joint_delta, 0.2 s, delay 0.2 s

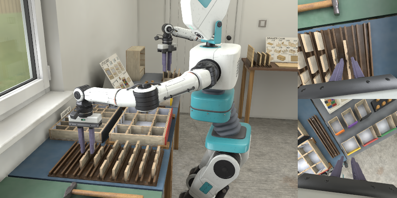R joints 118 72 -100 106 -77 104 62, 400 -379 239, 0 0 -100, -45 -89 0, 30. L joints 78 63 -84 78 -94 85 116, 497 453 49, 0 0 -100, 98 20 0, 30. Torso joints 331. Base. Camera -151 1438 666, 33 -89 -32, -94 -35 0

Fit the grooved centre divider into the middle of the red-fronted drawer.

L485496497494496482499500 B500500500
